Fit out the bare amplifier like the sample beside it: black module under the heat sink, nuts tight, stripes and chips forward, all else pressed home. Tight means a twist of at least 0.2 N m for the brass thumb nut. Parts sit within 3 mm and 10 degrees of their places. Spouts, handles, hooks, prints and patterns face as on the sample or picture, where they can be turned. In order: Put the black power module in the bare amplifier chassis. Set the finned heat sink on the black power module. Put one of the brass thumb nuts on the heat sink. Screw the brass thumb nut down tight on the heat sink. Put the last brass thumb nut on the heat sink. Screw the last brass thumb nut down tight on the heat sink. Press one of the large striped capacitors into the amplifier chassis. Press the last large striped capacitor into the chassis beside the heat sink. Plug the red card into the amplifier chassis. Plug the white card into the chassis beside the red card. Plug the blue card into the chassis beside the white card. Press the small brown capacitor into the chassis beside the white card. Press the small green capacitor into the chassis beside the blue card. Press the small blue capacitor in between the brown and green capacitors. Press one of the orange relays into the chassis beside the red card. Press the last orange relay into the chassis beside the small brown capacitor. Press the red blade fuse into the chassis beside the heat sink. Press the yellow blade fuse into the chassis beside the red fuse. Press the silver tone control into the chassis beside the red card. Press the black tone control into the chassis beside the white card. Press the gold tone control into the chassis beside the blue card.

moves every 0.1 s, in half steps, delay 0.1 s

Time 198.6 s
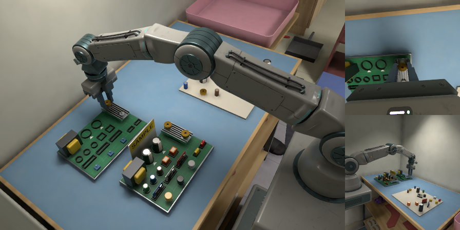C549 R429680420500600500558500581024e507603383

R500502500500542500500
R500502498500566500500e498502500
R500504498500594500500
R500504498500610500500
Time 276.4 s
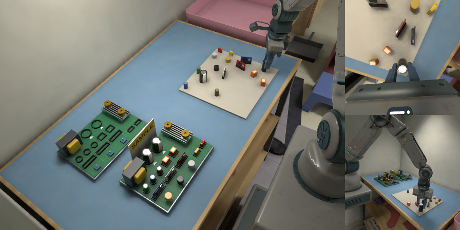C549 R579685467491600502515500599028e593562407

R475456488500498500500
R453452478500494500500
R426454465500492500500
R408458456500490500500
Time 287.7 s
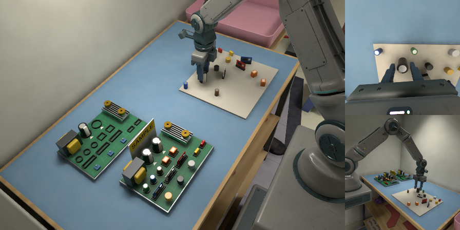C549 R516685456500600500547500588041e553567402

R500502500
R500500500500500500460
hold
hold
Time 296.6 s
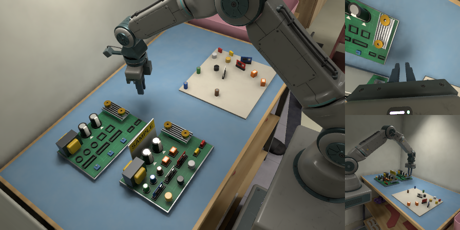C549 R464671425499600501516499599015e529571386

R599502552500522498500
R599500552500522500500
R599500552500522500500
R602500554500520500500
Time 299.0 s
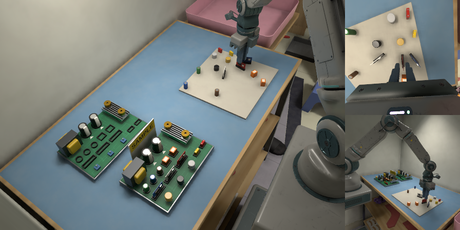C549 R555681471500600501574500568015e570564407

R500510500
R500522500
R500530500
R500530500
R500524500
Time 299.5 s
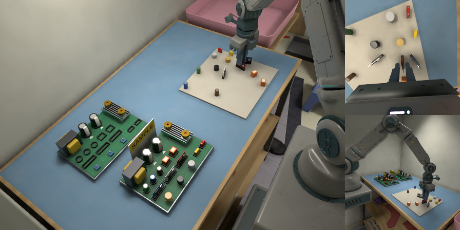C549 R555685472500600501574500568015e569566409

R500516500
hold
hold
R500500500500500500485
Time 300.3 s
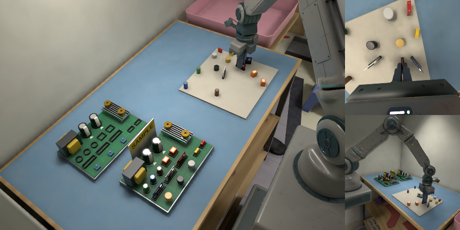C549 R555689472500600501573500568003e569568410

hold
R500486500
R498470498
R488452492500496500500
R476442482500488498500
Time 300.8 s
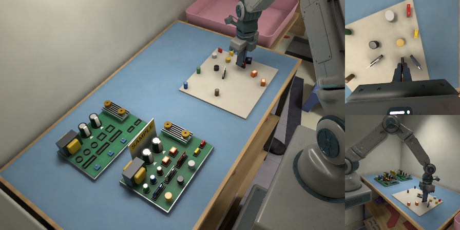C549 R554685471500600501573500568003e569567409

R451444465500478498500
R429454448500468500500
R417468438500462500500
R415478437500462500500
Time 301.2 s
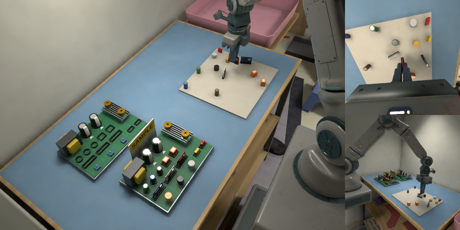C549 R543675464500600501561500580003e567560401

R412490435498462500500
R413496437498462500500
R415500437500462500500
R413500437500462500500
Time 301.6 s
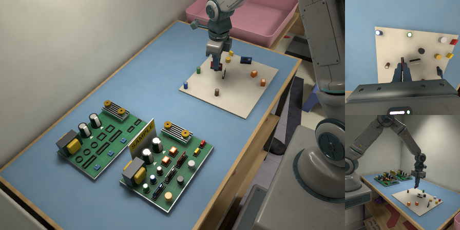C549 R526673451500600500537500593003e562557395

R415500437500462500500
R415500437500462500500
R415500437500462500500
R413500437500462500500
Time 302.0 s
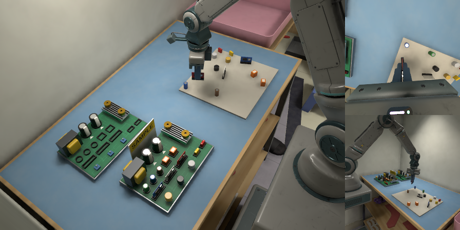C549 R508673439500600501511499599003e555557391

R415500437500460500500
R415500437500462500500
R415500437500462500500
R413502437498462502500
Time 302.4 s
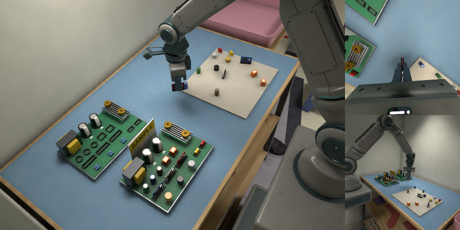C549 R490673426500600501484499599003e548558388

R415504437498462502500
R415504437500462500500
R415506437500462500500
R413506437500462500500
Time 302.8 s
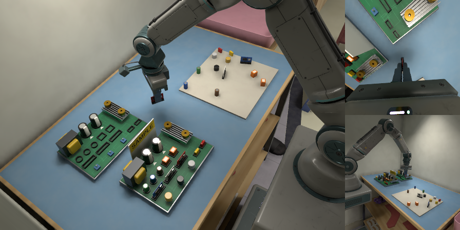C549 R473673413500600500458500591003e539562386

R415508439500462500500
R415510437500462502500
R415514437500462502500
R417514438500464500500
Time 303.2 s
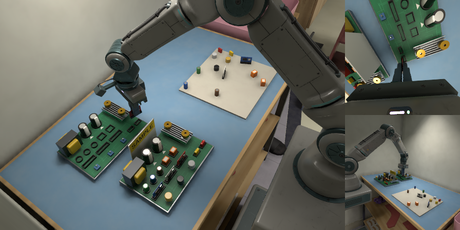C549 R455675401500600500435500576003e529569383

R426518445500468500500
R439522457500472502500
R462524473500482502500
R479524486500490500500
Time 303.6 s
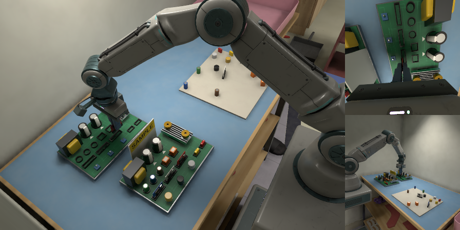C549 R441679391500600500420500560003e519578380

R493518495
R498510498
hold
hold
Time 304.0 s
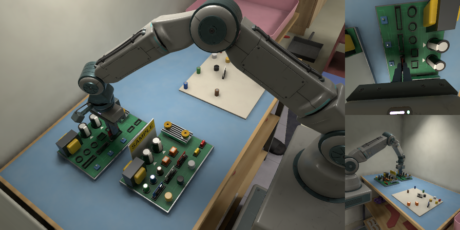C549 R439682390500600500418500558003e516582380

R500500500
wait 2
R500504502
R500510502
R500512502500502500500
R500510500
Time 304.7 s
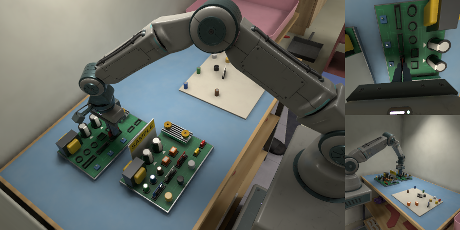C549 R439684390500600500419500558003e515583380

R502508500
R500506500
hold
hold
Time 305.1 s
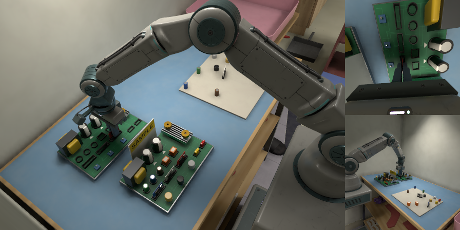C549 R439685390500600500419500559003e515583380

R500512500
R500520500
R500524500
R500526500
hold
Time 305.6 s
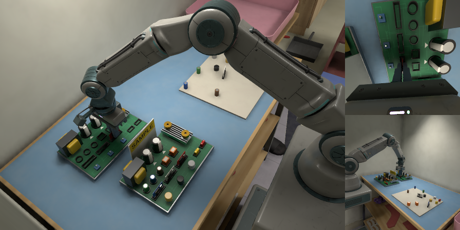C549 R439686390500600500419500559003e515584380

R500524500
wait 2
R500514500
R500504500
R500498500
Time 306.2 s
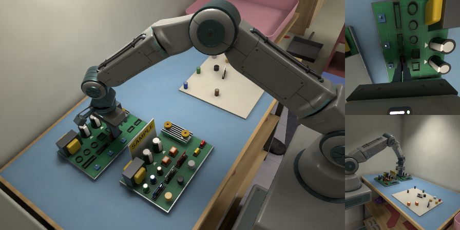C549 R439686390500600500419500559003e515584380

R500496500
hold
hold
R500496500500500500510
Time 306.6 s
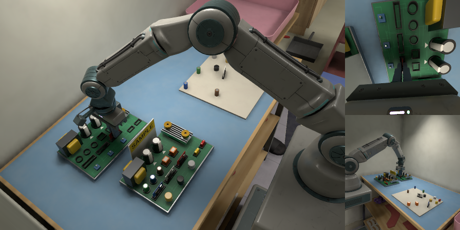C549 R439686390500600500419500559003e515584380

R500496500500500500508
hold
R500500500
R500494500
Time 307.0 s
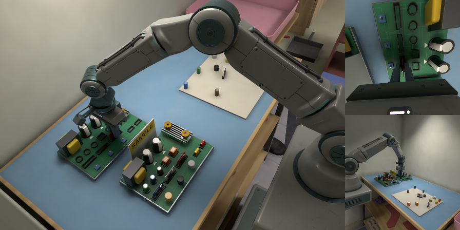C549 R439686390500600500419500559011e515584380

R500480500
R507460505500498500500
R519442513e530466511
R540440531500496500500
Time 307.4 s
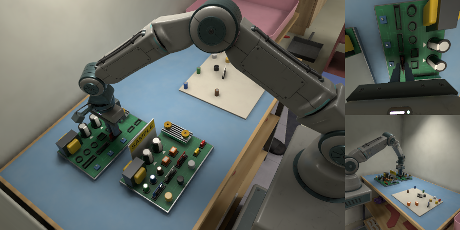C549 R439682390500600500419500558011e516582380

R567452553500494500500
R586472567500490500500
R595486572500490500500
R595496572500490500505
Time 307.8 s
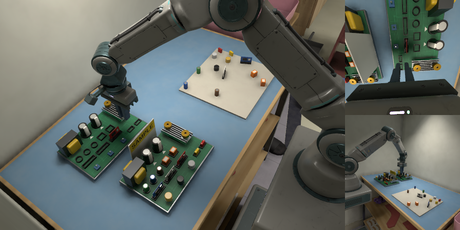C549 R452672399500600500416500555011e527572385

R595500572500490500500
R595500574500490500500
R595500574500490498500
R595500574500490498500
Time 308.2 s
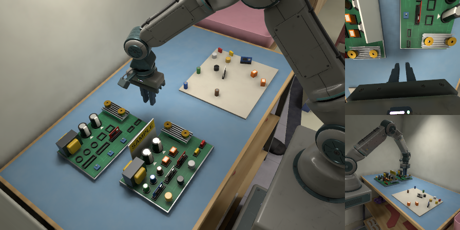C549 R471672413499600500413499549016e541564391

R595500572500490498500
R595500572500490500500
R595500572500490500500
R597502573500490500500
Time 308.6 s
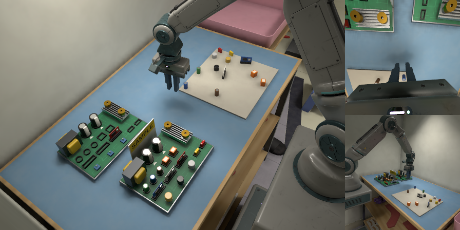C549 R491672427500600500409500543016e554561396

R597506573500490500500
R595508574502490500500
R595508572502492498500
R595510572500492498500
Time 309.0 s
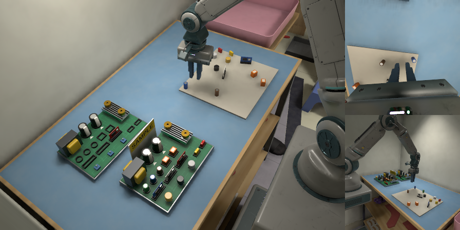C549 R510673442499600500407499536016e566560400

R595514574500490500500
R588520567500490500500
R574522555500492500500
R553524541
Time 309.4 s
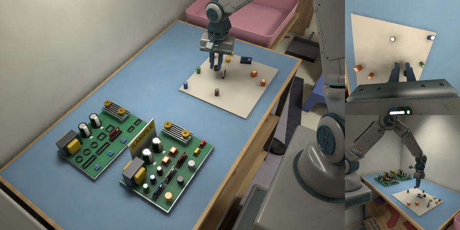C549 R530676456500600500405500530016e576562406

R531526525500498500500
R514522512
R505516503
hold
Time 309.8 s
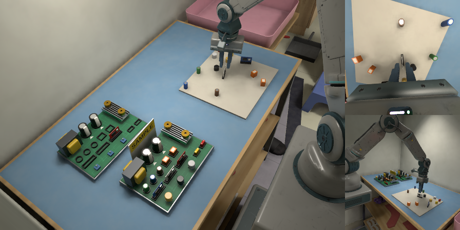C549 R537681462500600500404500527016e580565410

hold
R498500498
hold
hold
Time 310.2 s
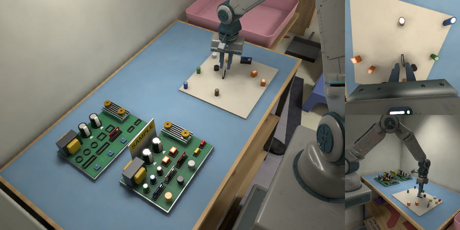C549 R538681462500600500404500528016e580566410

R500500500
hold
R500502500
R500510500
R500522500
R500530500
